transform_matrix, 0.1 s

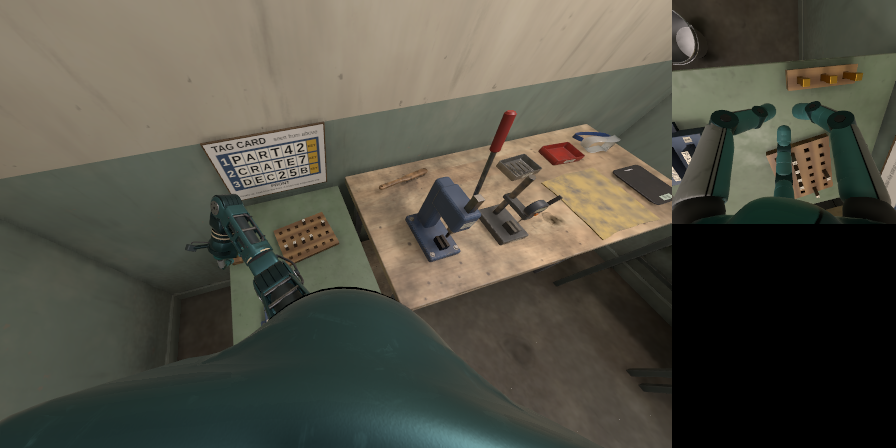R 383 401 129, 11 19 -98, 98 -18 8, 24, tips 0 -20 152, 18 10 153, -18 10 153. Base. Camera 100 9 844, 53 7 -84, 12 -99 0
matrix: 0.159 0.981 0.112 0.383 0.966 -0.178 0.187 0.401 0.204 0.078 -0.976 0.129; gripper: 0.024; thumb: 0.000 -0.020 0.152; index: 0.018 0.010 0.153; middle: -0.018 0.010 0.153
base: 0.000 0.000 0.000

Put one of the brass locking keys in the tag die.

matrix: 0.280 0.959 0.051 0.396 0.954 -0.284 0.099 0.419 0.110 0.021 -0.994 0.133; index: 0.018 0.010 0.152
